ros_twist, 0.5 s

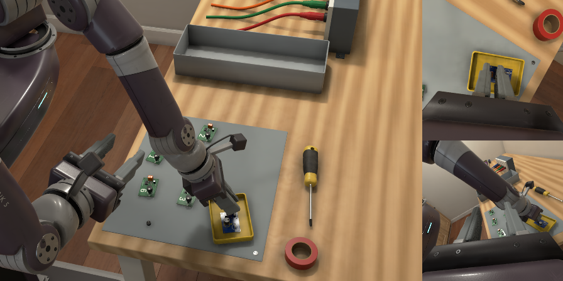R 341 -28 288, 18 96 -22, 94 -23 -25, 44. L 488 93 39, 44 11 -89, 33 -94 5, 13. Camera 621 -531 890, -18 67 -72, 97 24 -2

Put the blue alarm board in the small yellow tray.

right_twist: {linear: {x: -0.001, y: 0.000, z: 0.000}, angular: {x: 0.00, y: 0.00, z: 0.00}}
right_gripper: {position: 0.044}
left_twist: {linear: {x: -0.037, y: -0.009, z: 0.166}, angular: {x: 0.00, y: 0.00, z: 0.00}}
left_gripper: {position: 0.043}
